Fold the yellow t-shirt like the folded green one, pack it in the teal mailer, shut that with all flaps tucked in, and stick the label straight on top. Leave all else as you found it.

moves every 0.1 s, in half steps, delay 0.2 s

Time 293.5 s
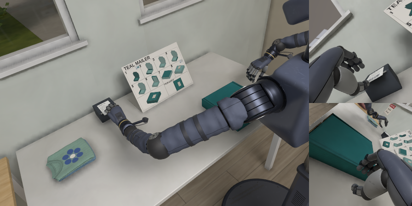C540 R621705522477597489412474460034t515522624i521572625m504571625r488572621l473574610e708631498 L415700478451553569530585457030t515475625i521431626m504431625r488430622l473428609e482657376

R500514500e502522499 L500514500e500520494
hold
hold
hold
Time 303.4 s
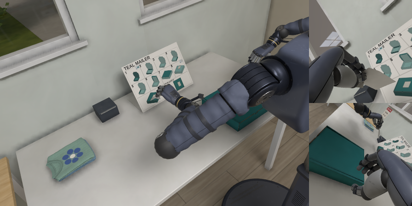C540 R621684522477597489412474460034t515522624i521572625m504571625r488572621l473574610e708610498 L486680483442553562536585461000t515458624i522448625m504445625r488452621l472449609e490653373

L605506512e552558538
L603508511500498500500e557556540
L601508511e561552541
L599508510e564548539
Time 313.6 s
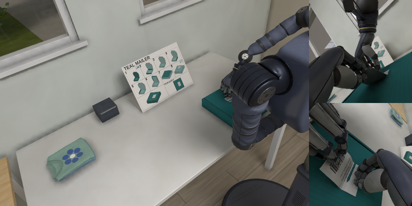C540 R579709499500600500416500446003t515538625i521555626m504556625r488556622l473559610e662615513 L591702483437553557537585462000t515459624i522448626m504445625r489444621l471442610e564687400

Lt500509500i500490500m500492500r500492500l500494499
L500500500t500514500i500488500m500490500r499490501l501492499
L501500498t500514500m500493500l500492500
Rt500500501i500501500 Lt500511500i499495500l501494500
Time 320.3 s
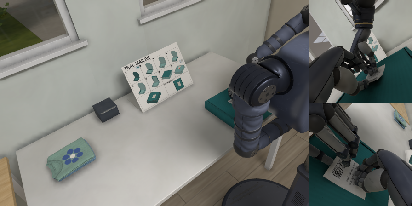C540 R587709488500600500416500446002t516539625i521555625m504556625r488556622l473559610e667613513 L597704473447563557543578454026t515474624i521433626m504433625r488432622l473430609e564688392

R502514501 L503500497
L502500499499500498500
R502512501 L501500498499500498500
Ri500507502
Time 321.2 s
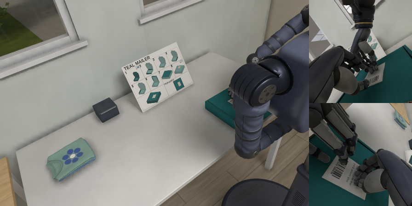C540 R587709487500600500416500446002t515538624i521555625m504556625r488556622l473559610e667613513 L598704472449566555545575452026t515474624i521433626m504433625r488432622l473430609e565688391

R494510513
R493510517
R491510516i500506501
R491512518t500504499i499499500m500499500
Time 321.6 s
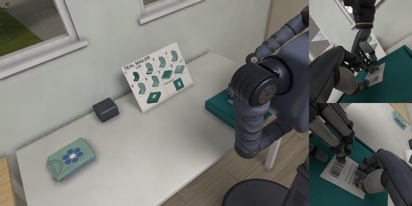C540 R586709489501600500416500445004t515537624i521558625m504555625r488556622l473559610e667614513 L598704472449566555545575452026t515474624i521433626m504433625r488432622l473430609e565688391

R491512518t500509497i499494498m500498499
R490510520t500513496i499491498m500497499
R489510522
R490510520t501506498i500497499
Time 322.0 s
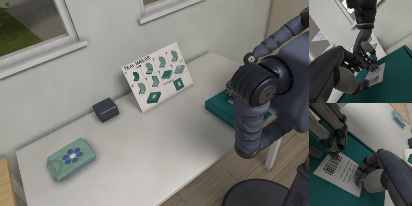C540 R584710492500600500416500445000t516543622i521555624m504553624r488556622l473559610e666616513 L598704472449566555545575452026t515474624i521433626m504433625r488432622l473430609e565688391

R492512521t501504498m500501500
R493512519t500502499i500499500
R493512517t499500500i500500501m500502501
R493512517t500502500i500499501
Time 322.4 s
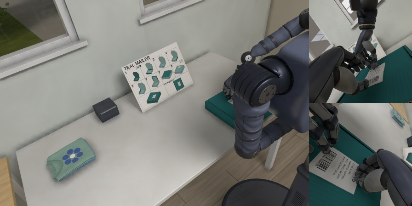C540 R581710495500600499416500445000t516544622i521554624m504553624r488556622l473559610e665618513 L598704472449566555545576452026t515474624i521433626m504433625r488432622l473430609e565688391

R494512515
R497512512t500501500i499501500
R497512510t499500500m500501500
Rt499495501i500503501m500502501
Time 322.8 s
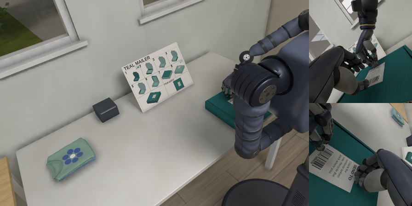C540 R580709497500600499416500445000t516543623i521553624m504554624r488556622l473559610e665619512 L598704472449566555545576452026t515474624i521433626m504433625r488432622l473430609e565688391

Rt499494501m500503501
R500512506t499494502i500504502
R500510506t499488502i500511502m500510502r500506500l499505500 L500500500
R500506506t499487502i500512502m500510502 L503500497500504500500
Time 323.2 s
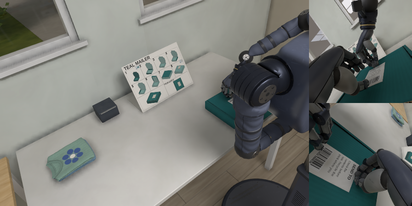C540 R580709497500600499416500445000t516541623i521553624m504554624r488556622l473559610e664619512 L598704472449566555545575452026t515474624i521433626m504433625r488432622l473430609e565688391

R501502504t499486501i500513502m500510501r500504500 L505498491500508500500
R501500502t499490501i500510502 L506498487500510500500
R500496500t499494500i500507501 L506498485500512500500e488502478
R498492499t500503500m500499500 L509496484500514500500e490502470
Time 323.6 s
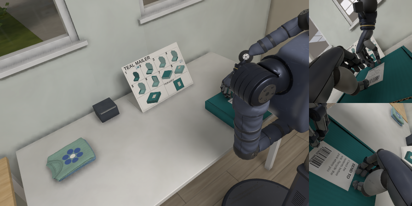C540 R580709498501600500416500446020t515529625i521562625m504564626r488562622l472564610e665619512 L599703470451566557543575450026t515474624i521433626m504433625r488432622l473430609e563689390

R498490501t500506500i500498500m500496500 L510498480500514500500t499500500e487502471
R498490501i500495499 L513500477500514500500
R494492505i500494499m500497500 L516500473500516500500
R491494508 L519502470500518500500
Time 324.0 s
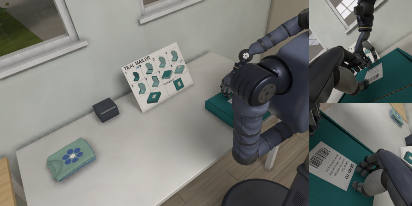C540 R579707498501600500416501446020t515530625i521566626m504563626r488562622l472564610e665618513 L601703466457566562538575446026t515474624i521433626m504433625r488432622l473430609e561689384

R486496511 L517504470500518500500
R484498512 L516504473500516500500
R483500514 L515508477500516500500
R483500516 L512518481500518500500
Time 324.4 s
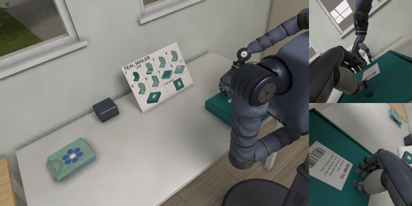C540 R577706500501600500416500446015t515532625i521561625m504561626r488562622l472564610e664618513 L606703460466566567530575441026t515474624i521433626m504433625r488432622l473430609e556689380

R483500516 L508526486500516500500
R486500513 L504528495
R490502507 L500524500501502498500
R494502505 L499518504
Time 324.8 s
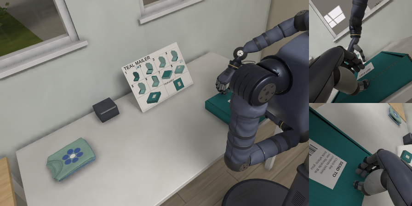C540 R573706503501600500416501446015t515532625i521561625m504561626r488562622l472564610e661620512 L608707457474566570523575438026t515474624i521433626m504433625r488432622l473430609e551689378

R496504505 L496514507
R495504503 L490508514
R496504501e494498500 L487504517
Re496496501 L486500519
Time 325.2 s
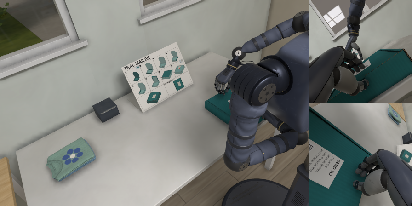C540 R572707505501600500416500446015t515532625i521561625m504561626r488562622l472564610e659621512 L608711458474566571523575438026t515474624i521433626m504433625r488432622l473430609e551689378

L486500521
L486500519
L489500516t501500500e487498515
L489500516e489498516
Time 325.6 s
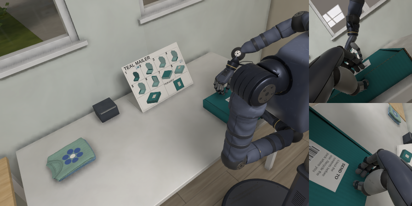C540 R572707505501600500416500446015t515532625i521561625m504561626r488562622l472564610e658620512 L605711462474566571523575438026t515474624i521433626m504433625r488432622l473430609e549689380

L489500516
L490500514
L490500512
L492500512
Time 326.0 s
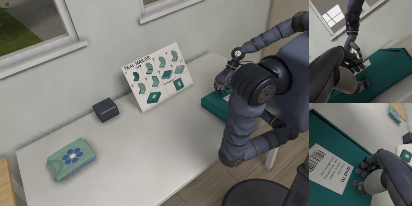C540 R572707505501600500416500446015t515532625i521561625m504561626r488562622l472564610e658620512 L602711466474566571524575438026t516474624i521433626m504433625r488432622l473430609e547689383

L492500512t499499500
L493500510
L493500508
hold
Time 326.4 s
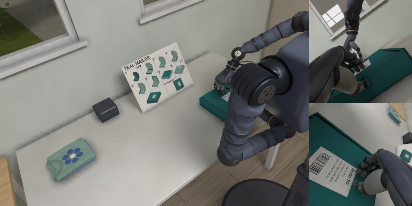C540 R572707505501600500416500446015t515532625i521561625m504561626r488562622l472564610e658620512 L601711468474566571523575438026t515474624i521433626m504433625r488432622l473430609e546688384

hold
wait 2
R498502499
R499506498499498502500
R499508496
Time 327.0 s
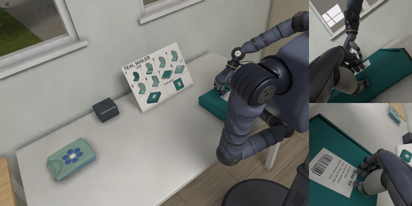C540 R572707505501600500416500446015t515532625i521561625m504561626r488562622l472564610e658620512 L600711469474566571523575438026t515474625i521433626m504433625r488432622l473430609e545688385

R499508496
hold
hold
hold
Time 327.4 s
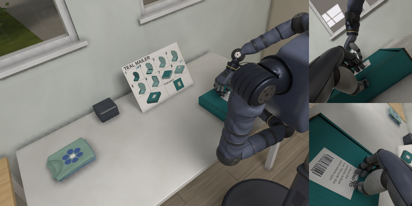C540 R571709504500600500417500445015t515532625i521561625m504561626r488562622l472564610e658622512 L600711469474566571523575438026t515474624i521433626m504433625r488432622l473430609e545688385

R500502500
R500508500
R500512500
R500516500t500501499
hold
